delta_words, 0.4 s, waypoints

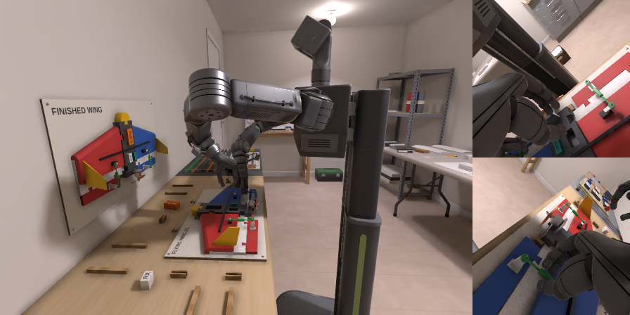R 25 370 943, 0 100 -3, -3 -3 -100, 16, tips 12 25 105, 20 54 105, 6 54 105, -8 35 52, -18 34 46. L -37 274 771, 0 100 0, -100 0 9, 22, tips 13 -22 104, 20 -56 105, 6 -56 105, -8 -34 55, -18 -33 50. Base. Camera 426, -1 23 97, 100 3 0

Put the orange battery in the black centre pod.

R left 1 up 17 away 2 open 1t500500500i500500500m499501500r500500502l500498503 L open 1t500500500i500499500r500500500l500500500 B500500500
